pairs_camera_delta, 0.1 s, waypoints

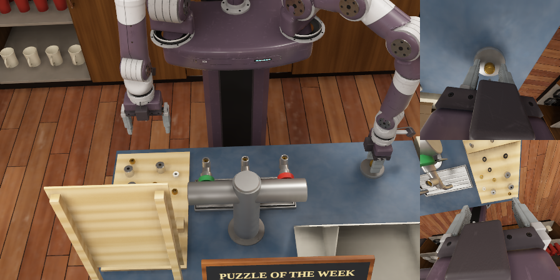R -170 -35 1378, 5 64 77, -100 3 4, 94. L 529 74 1604, 4 64 77, 1 -77 64, 44. Base. Camera 1326, -5 -64 -76

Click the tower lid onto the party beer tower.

R: position x=+0 y=+0 z=+0 rotation rx=-0.4 ry=+0.0 rz=+0.0 | L: position x=+0 y=+0 z=-1 rotation rx=-0.2 ry=+0.0 rz=-0.7 grip=-40 | base forward=+0 left=+0 turn_left=+0.1
